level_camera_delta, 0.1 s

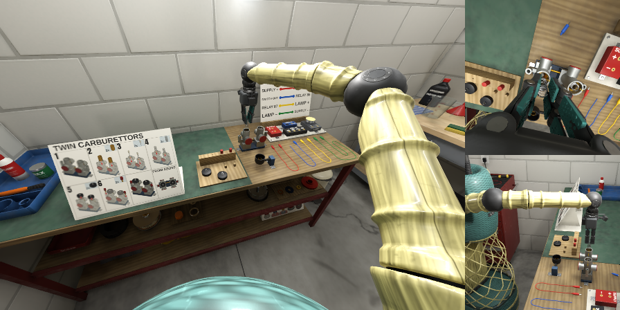R 81 390 797, 0 100 1, 96 0 28, 17. Camera 592, 0 63 78, 100 0 0

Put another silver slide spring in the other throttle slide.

R500509500500500500497
